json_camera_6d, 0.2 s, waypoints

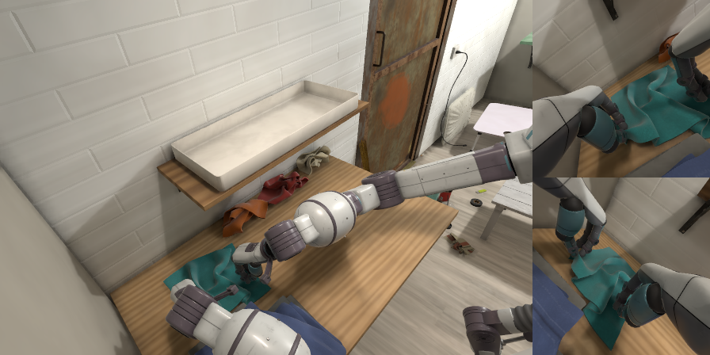R -46 309 917, 8 78 63, -85 -28 44, 0, tips 20 60 149, 33 65 154, 5 63 153. L -199 383 841, 6 76 65, 65 46 -60, 0, tips 23 -53 151, 30 -72 155, 6 -65 152. Base. Camera 844, -11 -78 -61
{"right": {"position": [-0.046, 0.309, 0.917], "rotation": [-0.518, 0.568, -0.640, -0.852, -0.277, 0.445], "gripper": 0.000, "thumb": [0.020, 0.060, 0.149], "index": [0.033, 0.065, 0.154], "middle": [0.005, 0.063, 0.153]}, "left": {"position": [-0.199, 0.383, 0.841], "rotation": [0.758, -0.462, 0.461, 0.649, 0.465, -0.603], "gripper": 0.000, "thumb": [0.023, -0.053, 0.151], "index": [0.030, -0.072, 0.155], "middle": [0.006, -0.065, 0.152]}, "base": [0.000, 0.000, 0.000]}

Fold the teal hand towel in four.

{"right": {"position": [-0.045, 0.309, 0.918], "rotation": [-0.526, 0.564, -0.637, -0.846, -0.272, 0.458], "gripper": 0.000, "thumb": [0.023, 0.067, 0.146], "index": [0.029, 0.055, 0.149], "middle": [0.006, 0.064, 0.152]}, "left": {"position": [-0.199, 0.383, 0.841], "rotation": [0.758, -0.462, 0.460, 0.649, 0.465, -0.603], "gripper": 0.000, "thumb": [0.025, -0.079, 0.139], "index": [0.029, -0.049, 0.145], "middle": [0.006, -0.060, 0.149]}, "base": [0.000, 0.000, 0.000]}
